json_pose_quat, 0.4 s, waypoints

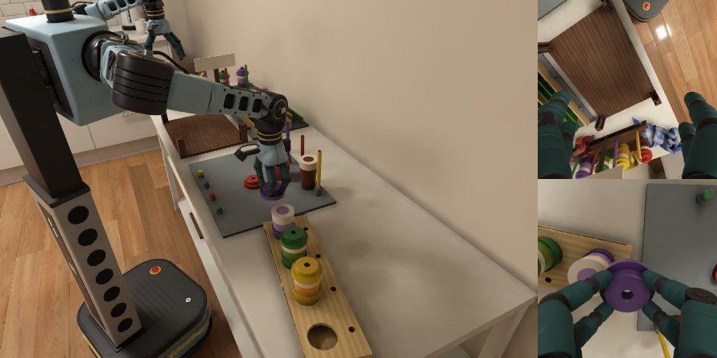R 255 -514 163, 0 1 -100, 38 92 1, 28, tips 19 -22 130, 19 22 131, -19 24 131, -19 -23 131. L 443 198 347, 4 3 -100, -62 78 0, 112, tips 19 66 131, 19 -66 131, -19 -66 131, -19 66 131. Base. Camera -314 -1065 707, 59 59 -55, 68 -73 -5
{"right": {"position": [0.255, -0.514, 0.163], "rotation": [0.001, 0.194, 0.981, 0.005], "gripper": 0.028, "thumb": [0.019, -0.022, 0.130], "index": [0.019, 0.022, 0.131], "middle": [-0.019, 0.024, 0.131], "ring": [-0.019, -0.023, 0.131]}, "left": {"position": [0.443, 0.198, 0.347], "rotation": [0.022, -0.329, 0.944, 0.008], "gripper": 0.112, "thumb": [0.019, 0.066, 0.131], "index": [0.019, -0.066, 0.131], "middle": [-0.019, -0.066, 0.131], "ring": [-0.019, 0.066, 0.131]}, "base": [0.000, 0.000, 0.000]}

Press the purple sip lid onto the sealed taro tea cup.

{"right": {"position": [0.237, -0.566, 0.169], "rotation": [0.000, 0.194, 0.981, 0.001], "gripper": 0.013, "thumb": [0.019, -0.007, 0.125], "index": [0.019, -0.001, 0.121], "middle": [-0.019, 0.000, 0.121], "ring": [-0.019, 0.001, 0.121]}}
